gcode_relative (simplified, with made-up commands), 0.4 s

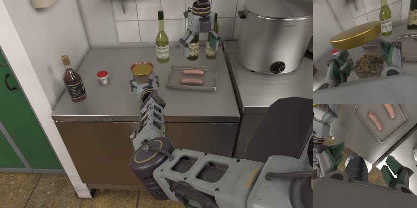R 541 -318 243, 0 0 -100, -58 -82 0, 106. L 763 -220 84, 74 -65 -14, -66 -75 -1, 83. Camera 135 457 703, 49 -59 -64, -80 -60 -7

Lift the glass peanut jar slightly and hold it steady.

T2 G91 G1 X-2.4 Y-1.0 Z0.1 A0.0 B0.0 C0.0 S59.7
